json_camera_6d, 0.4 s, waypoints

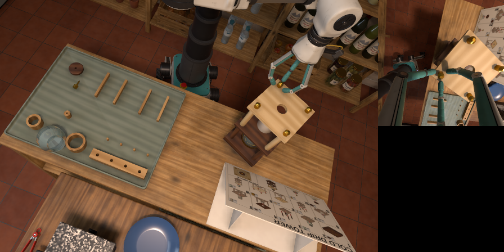R 299 -138 891, -16 44 88, -58 68 -44, 32, tips 0 -22 200, 19 11 199, -20 11 200. Base. Camera 1037, 15 -38 -91
{"arm": {"position": [0.299, -0.138, 0.891], "rotation": [0.800, 0.583, -0.142, -0.578, 0.685, -0.444], "gripper": 0.032, "thumb": [0.000, -0.022, 0.200], "index": [0.019, 0.011, 0.199], "middle": [-0.020, 0.011, 0.200]}, "base": [0.000, 0.000, 0.000]}

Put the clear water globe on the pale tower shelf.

{"arm": {"position": [0.296, -0.159, 0.841], "rotation": [0.799, 0.586, -0.135, -0.577, 0.684, -0.446], "gripper": 0.073, "thumb": [0.000, -0.045, 0.199], "index": [0.039, 0.022, 0.199], "middle": [-0.039, 0.022, 0.200]}, "base": [0.000, 0.000, 0.000]}
